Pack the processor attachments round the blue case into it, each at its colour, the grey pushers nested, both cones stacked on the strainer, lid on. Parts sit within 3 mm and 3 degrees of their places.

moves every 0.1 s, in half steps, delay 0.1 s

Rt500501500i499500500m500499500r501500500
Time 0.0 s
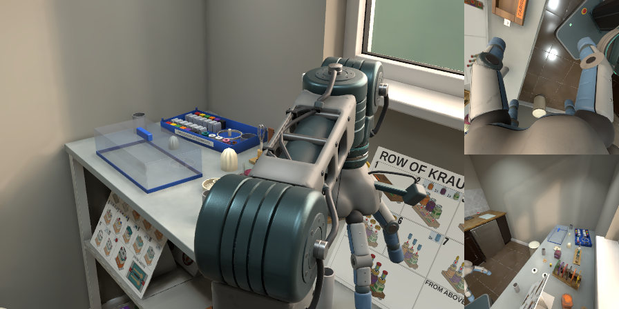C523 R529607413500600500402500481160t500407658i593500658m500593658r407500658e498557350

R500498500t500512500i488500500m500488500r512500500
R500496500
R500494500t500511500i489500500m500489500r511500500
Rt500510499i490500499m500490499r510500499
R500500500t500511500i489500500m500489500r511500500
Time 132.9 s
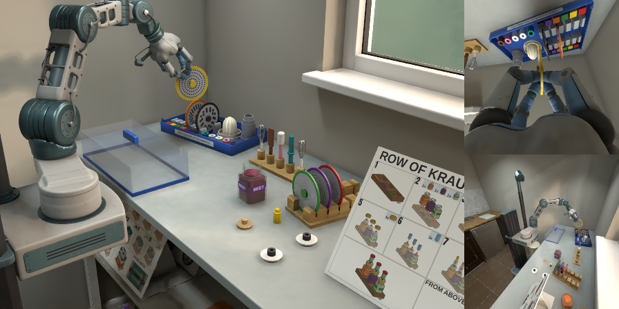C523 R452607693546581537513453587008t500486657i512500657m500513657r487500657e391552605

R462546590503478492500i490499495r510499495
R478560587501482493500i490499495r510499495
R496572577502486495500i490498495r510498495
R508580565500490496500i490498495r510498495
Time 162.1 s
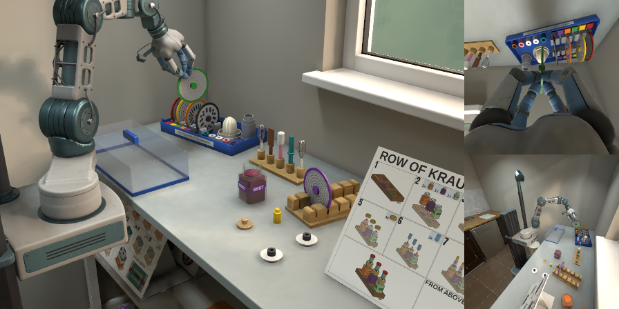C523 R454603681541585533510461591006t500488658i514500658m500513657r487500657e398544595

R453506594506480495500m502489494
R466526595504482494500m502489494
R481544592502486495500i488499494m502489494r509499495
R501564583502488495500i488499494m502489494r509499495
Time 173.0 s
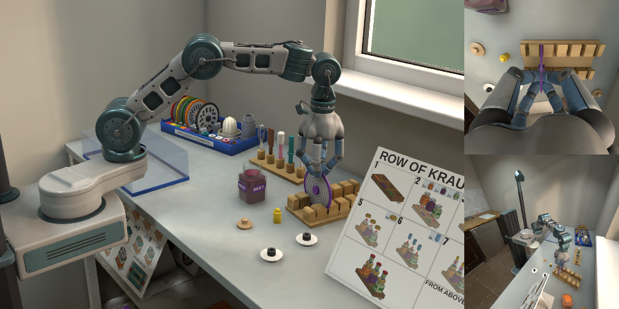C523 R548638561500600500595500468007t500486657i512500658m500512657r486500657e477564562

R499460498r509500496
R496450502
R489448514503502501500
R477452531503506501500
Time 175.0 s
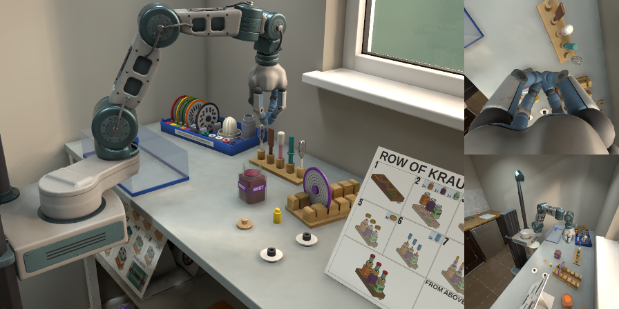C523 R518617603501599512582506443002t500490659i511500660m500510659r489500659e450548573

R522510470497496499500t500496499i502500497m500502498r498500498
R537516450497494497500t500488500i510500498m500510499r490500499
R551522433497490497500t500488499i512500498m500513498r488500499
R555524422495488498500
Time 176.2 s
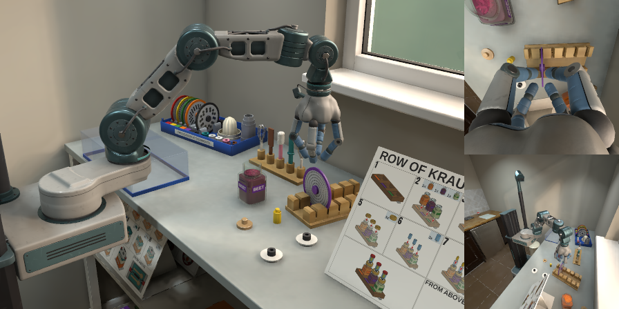C523 R547629563500600501594500467026t500478657i523500657m500522657r477500658e474559561

R508504490
hold
hold
hold
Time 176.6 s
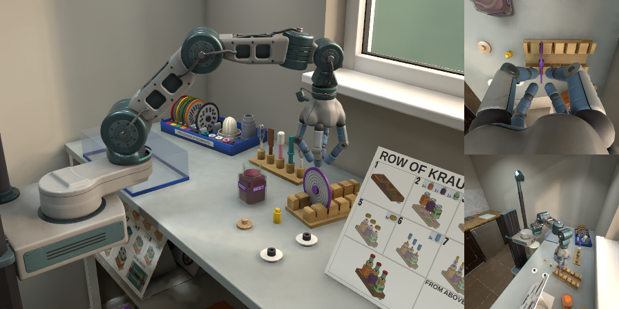C523 R548629561500600501595500469026t500478657i523500657m500522657r477500658e477560559

hold
R499518503
R496536506497500499500e499510516
R495542504e501514517
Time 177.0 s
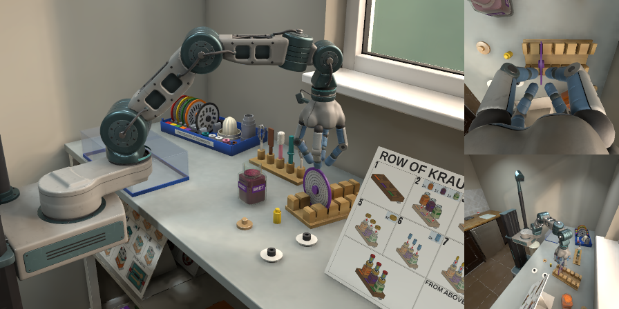C523 R548632561500600501595500469026t500478657i523500657m500522657r477500658e476560559

R497536503
R500522500
hold
hold
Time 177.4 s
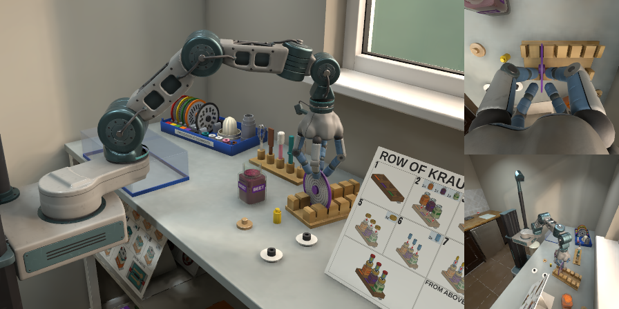C523 R548638561500600500595500469026t500478657i523500657m500522657r477500658e476562561

hold
R500500500t500504500i496500500m500495500r505500500
hold
Rt500504500i496500500m500495500r505500500
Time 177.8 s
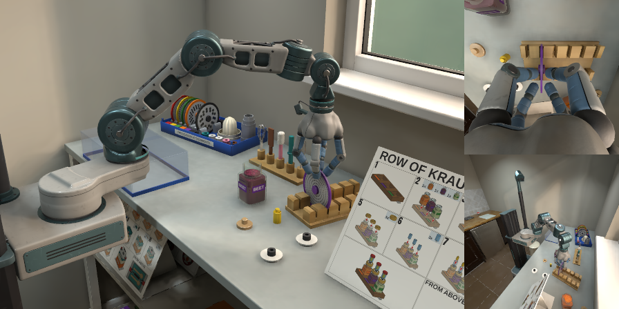C523 R548638561500600499595500469022t500480657i522500657m500521657r479500658e476562562

Rt500504500i495500500m500495500r505500500
Rt500504500m500495500r505500500
Rt500504500i495500500m500495500r505500500
Rt500504500i495500500m500495500r505500500
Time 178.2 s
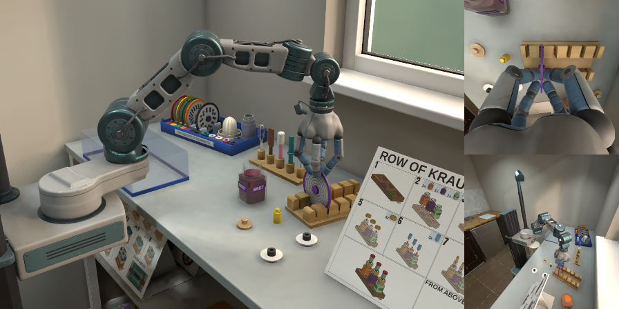C523 R548638561500600499595500469012t500484657i517500657m500515658r485500658e476562562

Rt500501500i495500500m500500499r501500499
Rt500501499i498500499m500497498r503500498
Rt500504498i494500497m500492496r508500496
Rt500507496i491500494m500487494r513500494
Ri490500494
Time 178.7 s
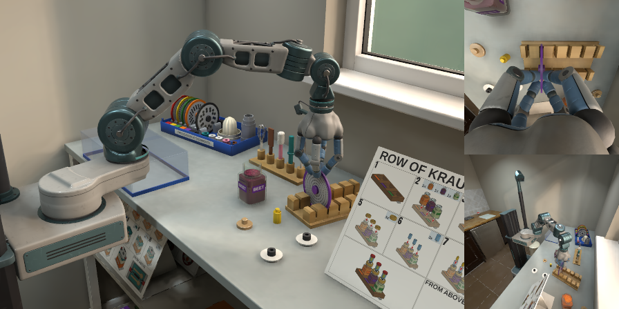C523 R548638561500600499595500469008t500486657i514500657m500513657r486500658e476562562

R500498500
R500488500
R500474500
R500460500
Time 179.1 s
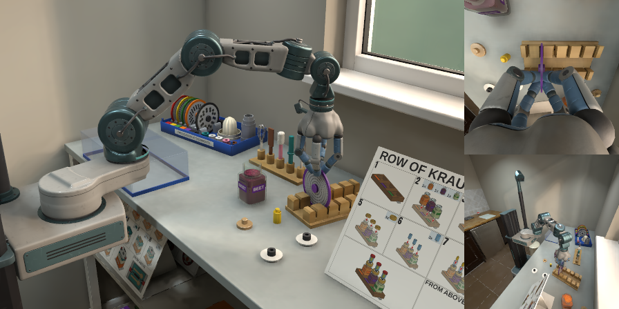C523 R548637562500600499595499469007t500487656i513500657m500513657r487500657e476562562

R497450499
R486448504498490501500
R474450510497480497500
R459456517495470494500
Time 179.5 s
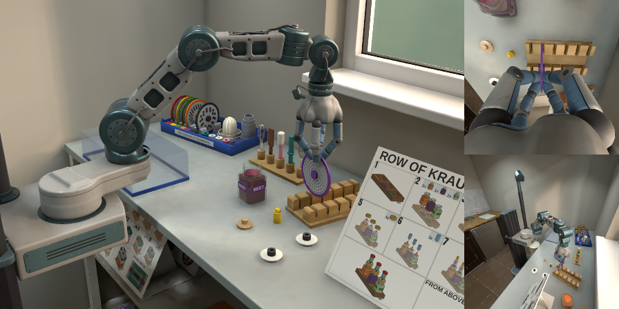C523 R546627562501600499596499474007t500487656i513500657m500513657r487500657e474560562

R452458520493466494500
R450460521493464494500
R454462523492464493500
R452464524492464493500
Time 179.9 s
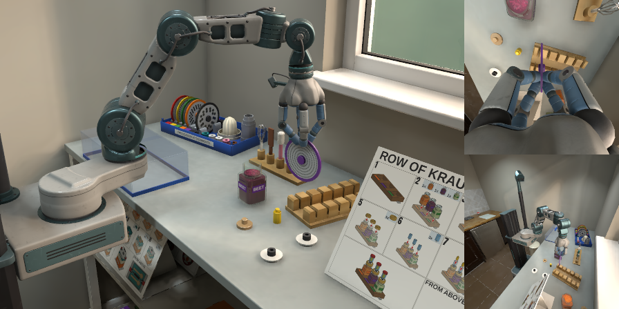C523 R537618566507600496600493499007t500487656i513500657m500513657r487500657e462551566

R452466529492462493500
R452470531494462492500
R451470533496464491500
R450470536496464491500
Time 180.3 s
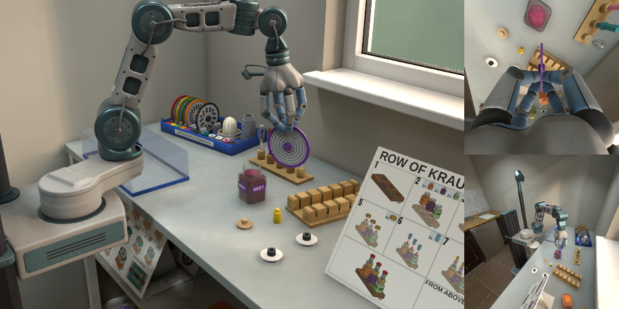C523 R527611572516599494595486527007t500487656i513500657m500513657r487500657e447545569

R451472538496464491500
R454476543496464491500
R455478547498464490500
R454480554498464490500
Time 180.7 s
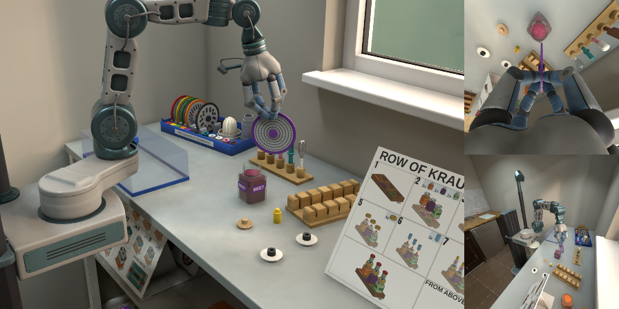C523 R517605581524597497583481552007t500487656i513500657m500513657r487500657e432541570

R452480559498464492500
R451482566500464491500
R450486573500464491500
R448488583500464491500
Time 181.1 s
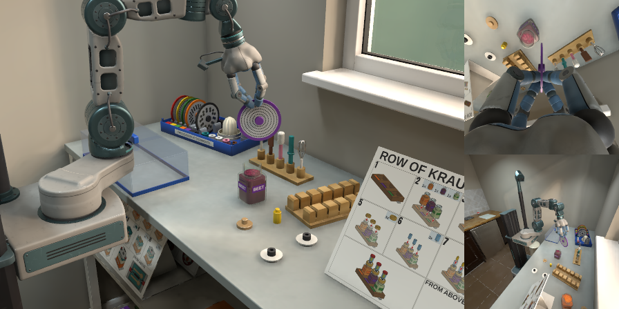C523 R507601595532595504565476572007t500487656i513500657m500513657r487500657e419540570

R446488589502464490500e452500506
R443490592503466492500
R441490593503470492500
R441492593504472494500
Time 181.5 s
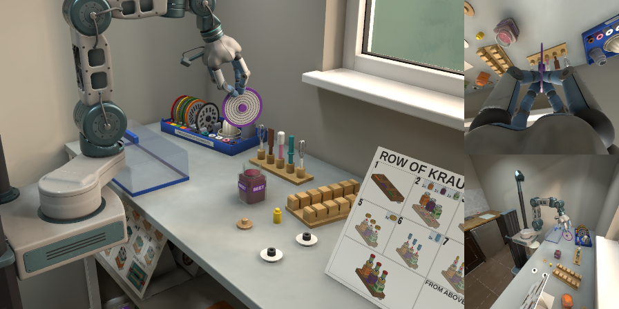C523 R495599614536592513543471586007t500487656i513500656m500513657r487500657e409540571

R438494590504474494500
R434492587502478495500
R432490586503480497500
R432490586505480496500
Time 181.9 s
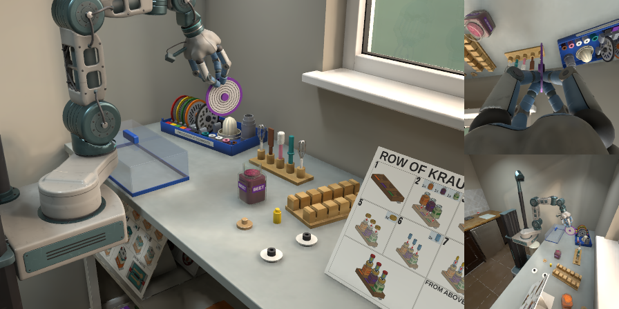C523 R481597634537591521525468591007t500487656i513500656m500513657r487500657e404540572

R431490584505480496500
R428492583504482498500t500505498i492500496m499489494r512500494
R429494585504484498500
R434500585505486496500
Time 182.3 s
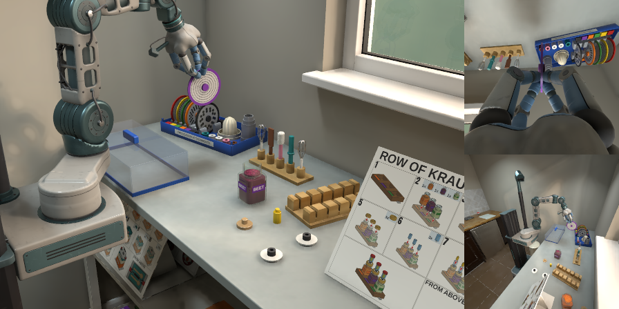C523 R466595652535589528512466593007t500487657i513500657m500513657r487500657e401540576

R436504586505486496500
R442512590503486497500
R451522595504486498500m499489495
R463534596504488498500m499489495
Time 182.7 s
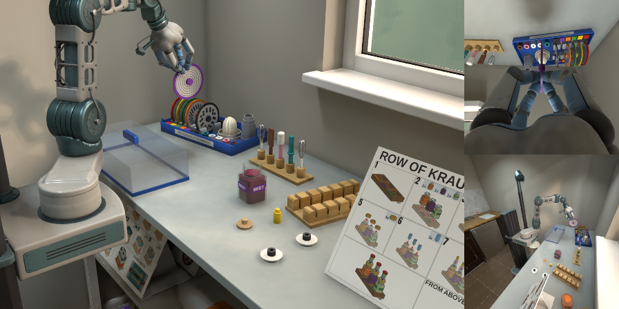C523 R453597672534588534501464593007t500487657i513500657m500513657r487500657e399541584

R477546594503490497500m499489495
R496556592501492497500m499489494
R513566586501494497500m499489494
R529572577501494497500m499489494
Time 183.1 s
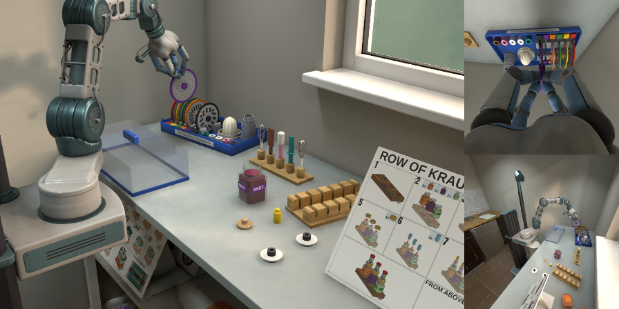C523 R449608692533587536495464593007t500487657i513500657m500513658r487500658e402546600

R537574571501496497500m499489494
R546574562501498497500m499489494
R549570554499498498500m499489494
R542554538m499489494
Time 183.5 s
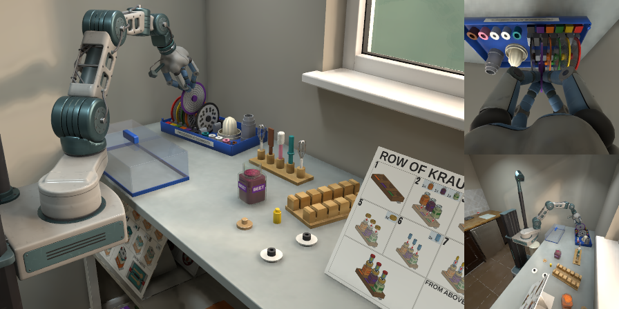C523 R457624707534587536492465593007t500487657i513500657m500513657r487500658e409556615

R530534522501500497500m499489494
R516516510m498489494
R509506505m498489494
Rm498489494
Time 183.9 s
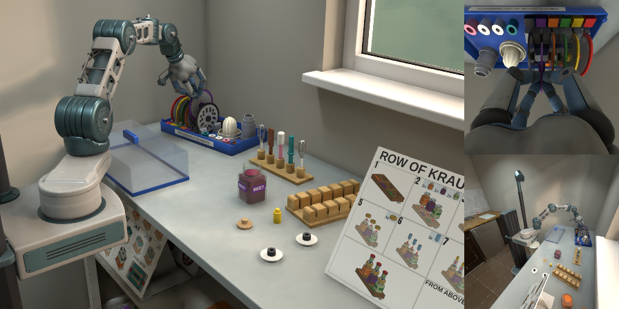C523 R462631711535587536491465593007t500487657i513500657m500513657r487500658e414564622

R504500500m498489494
Rm498489494
Rm498489494
Rm498489494
Rm498489494
Rm498489494
Rm498489494
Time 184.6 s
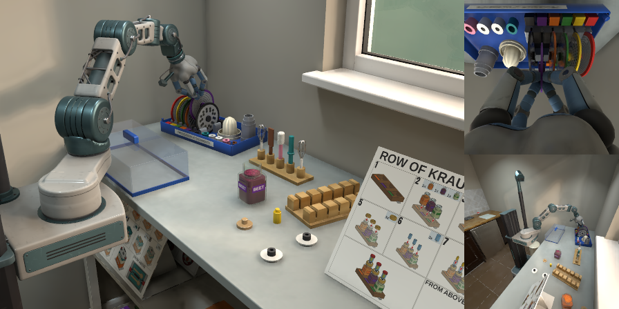C523 R462631712535587536491465593007t500487657i513500657m500513657r487500658e414564622

R500500500m498489494
R501510502500498500500m498489494
R502522504m498489494
R503524503i493500496m498489494
R502522499m498489494
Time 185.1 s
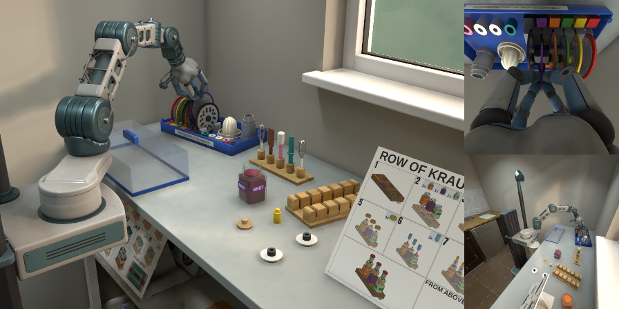C523 R463634712534587536491465593007t500487657i513500657m500513657r487500658e414565623

R499522498m498489494e495506504
R500526500m498489494e495508504
R498526501m498489494e498508505
R500526500m498489494
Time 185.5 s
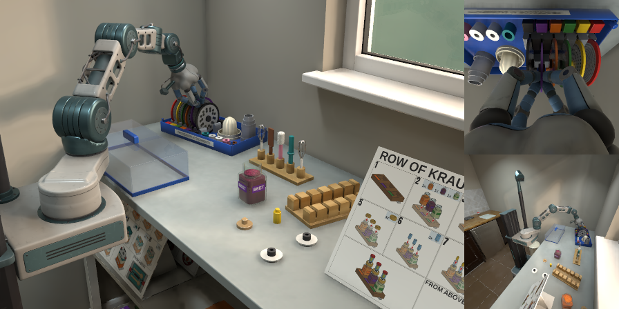C523 R463639712534587536491465593007t500487657i513500656m500513657r487500658e414567624

R501516497m498489494
Rm498489494
Rm498489494r512500493
Rm498489494
R500500500t500504498i494500497m499492495r509500495
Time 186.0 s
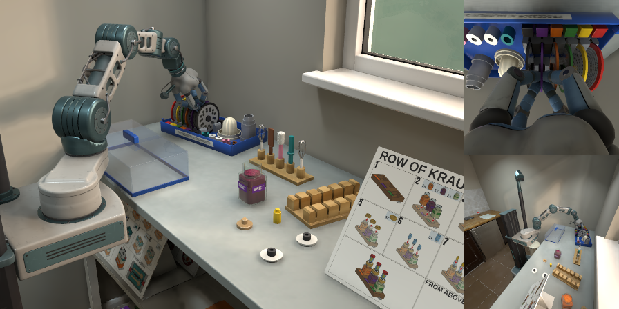C523 R463642712534587536490465593007t500487657i514500656m500513657r487500657e414567624

Rt500501500i498500500m500497499r503500499
Rt500499500i501500500m500501500r499500500
Rt500497500i503500500m500503500r497500500
hold
Rt500498500
Rr499500500
hold
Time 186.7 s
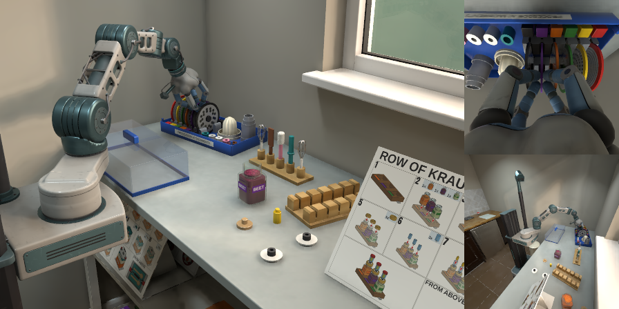C523 R463642712534587536491465593013t500484657i516500657m500516657r484500658e414567624

Ri499500500
Rm500502500r499500500
Rt500499500i500500501
R500498500t500497500i504500500m500504500r496500500
R500490500i504500500
R500478500t500497501i503500500
R500464500r499500500
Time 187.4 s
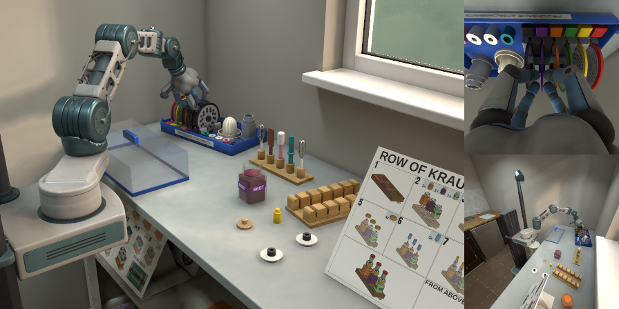C523 R463641712534587536491465593019t500481657i518500657m500519657r481500658e414567624

R503452497
R513438485499502503500
R525430469496504506500
R546436446495504509500
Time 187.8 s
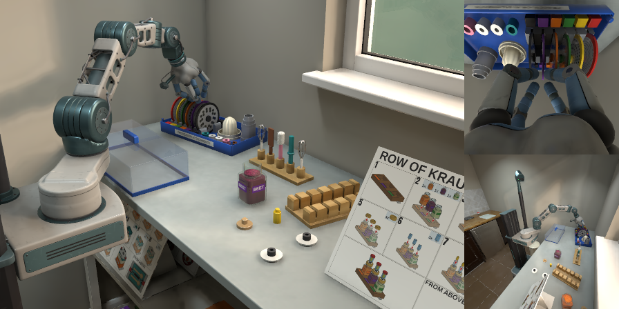C523 R464631711534587536491465593021t500480658i520500657m500520657r480500658e415564622

R562450428494506511500
R570468417494506511500
R572482412493506510500
R574494411493504510500
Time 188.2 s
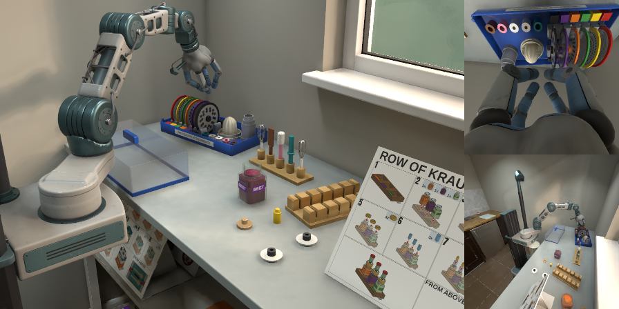C523 R475620697529590532497468595021t500480658i520500657m500520657r480500658e422558613

R574500411495504509500
R576504410494504507500e534486460
R572504412494504507500e536492464
R570506413494504507500e540494462
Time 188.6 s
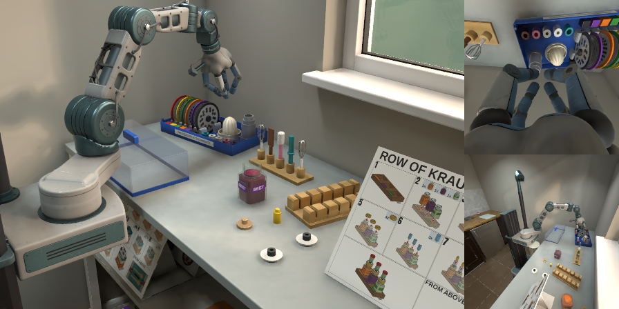C523 R491620678525593527502471596021t500480658i520500657m500520657r480500658e430553604

R576508410497504508500e544496462
R574508411497504508500e547496463
R571508410496504506500e548498465
R572510412496502506500
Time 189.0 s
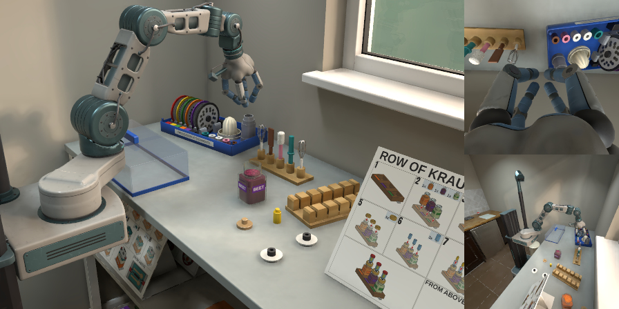C523 R506621659521595524506474596021t500480658i520500657m500520657r480500658e439552596

R573512414498502505500
R575514413498502505500
R573516414497502503500
R572516417499502503500
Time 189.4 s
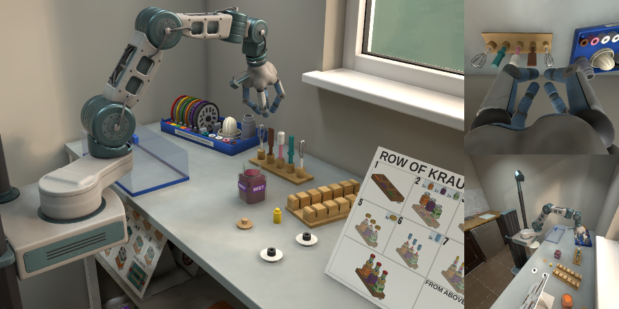C523 R522624640518596521509477597021t500480658i520500657m500520657r480500658e450553588

R565516422499502503500
R551514439
R534510460
R517506479
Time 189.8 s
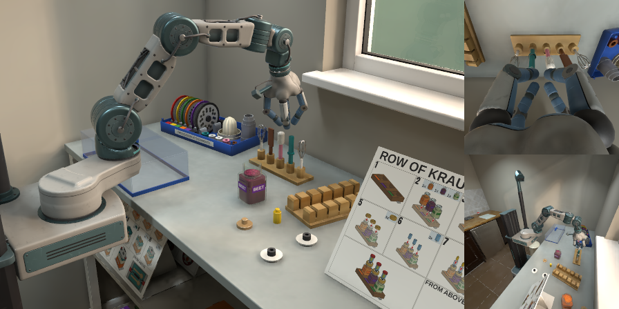C523 R535627624516597520510478597021t500480658i520500657m500520657r480500658e460555581

R507502490
hold
hold
R500508500t500496500i505500500m500504500r496500500
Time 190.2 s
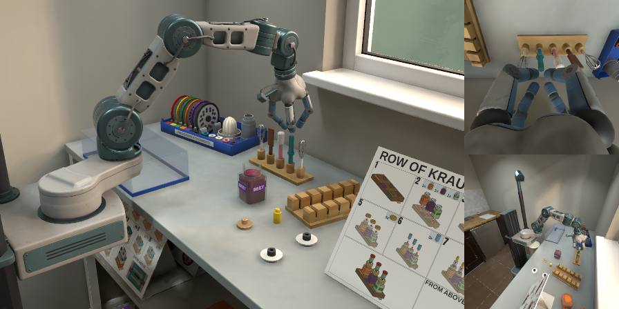C523 R538628621516597520510478597021t500480658i520500657m500520657r480500658e462556579

R502516499
R502520499m500504500r496500500
R501520497
R501526497
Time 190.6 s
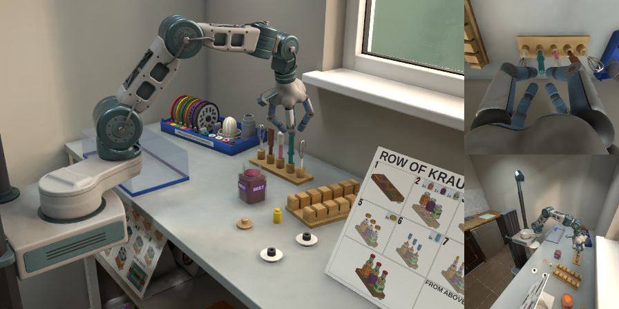C523 R538631621516597520510478597029t500476658i524500657m500524657r476500658e462556580

R500532500
R500534500
R500532500
R499520498
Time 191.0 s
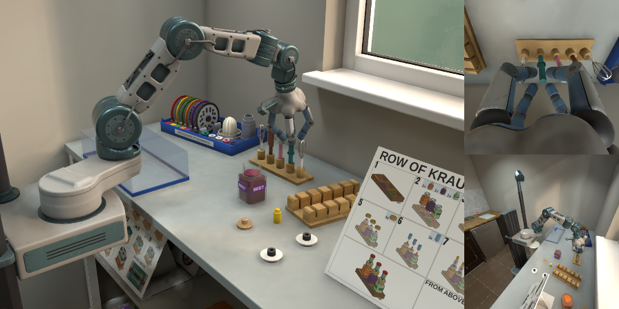C523 R538638620516597520510478597030t500476658i524500657m500524657r476500658e463557580

R500508500
hold
hold
Rt500506500i496500500m500495500r505500500
hold
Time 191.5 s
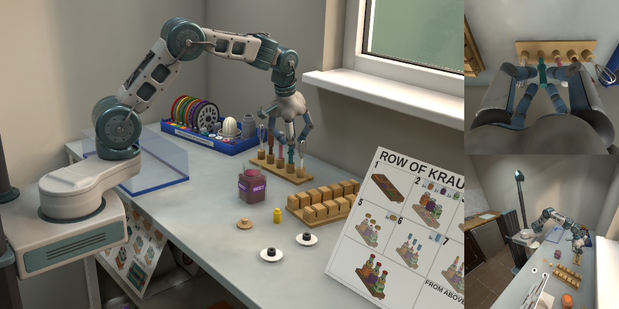C523 R538640620516597520510478597030t500476658i524500657m500524657r476500658e464558581

Rt500506499i496500500r506500499
Rt500506499i496500500m500495500r506500499
Rt500506500i496500500m500495500r505500500
Ri496500500m500495500r504500500
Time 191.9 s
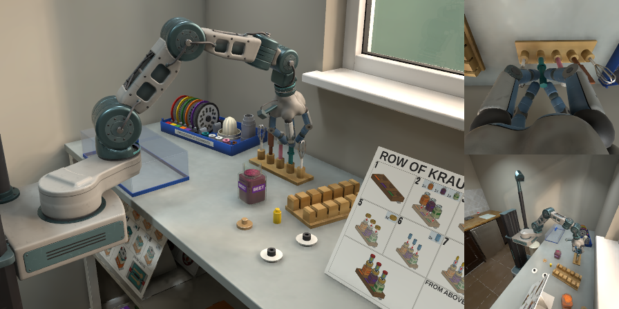C523 R538640620516597520510478597016t500484657i520500657m500519657r482500657e463558581

Ri496500500m500498500r504500500
Rt500499499i495500500m500500499r505500500
Rt500499499i501500500m500500499
Rt500506497i494500497m500492496r505500497
Rt500514494i483500490m500480490r516500490
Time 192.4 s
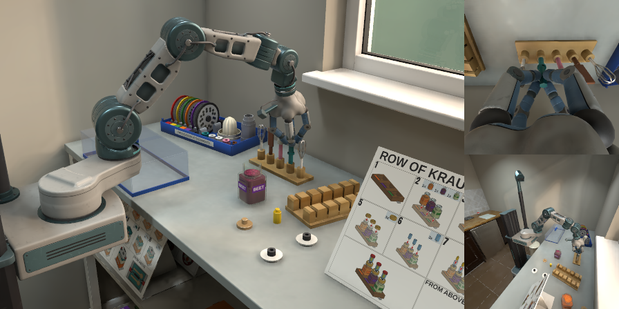C523 R538640620516597520510478597014t500485657i517500658m500518658r486500658e463558581

Rt500520490i472500483m500471483r525500483
R500492500t500520488i471500481m500470481r527500481
R500480500t500519489m500470481r526500482
R500464500i472500482
